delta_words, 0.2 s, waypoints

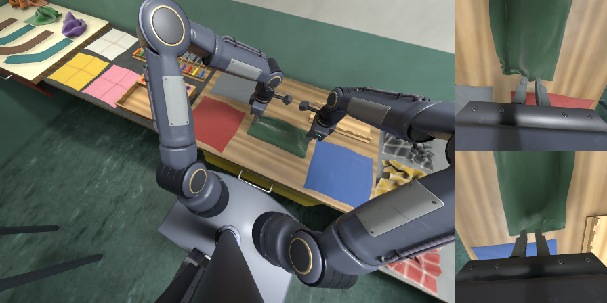R 336 568 315, 0 100 0, 44 0 90, 15. L 131 570 418, 0 100 0, -44 0 -90, 15. Base. Head 30 66. Camera 1464, 0 92 40, 100 0 0

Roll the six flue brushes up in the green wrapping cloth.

R left 7 down 1 away 2 tipaway 0 open 40 L right 6 near 4 open 40 B500500500
